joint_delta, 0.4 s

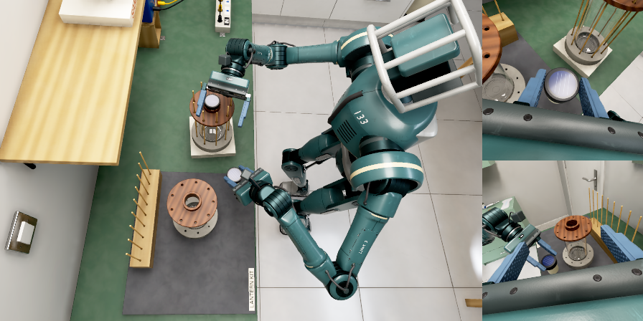R joints 60 13 -34 96 -98 65 -20, 512 72 1206, 20 94 -28, 98 -21 0, 110. L joints 23 54 -16 128 -109 66 -2, 453 179 1045, 53 -58 -62, -74 -67 0, 50. Torso joints 426. Base. Camera 499 523 1972, -6 -39 -92, -100 -4 9

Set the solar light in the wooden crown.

L646477479511404626717490 B500500500
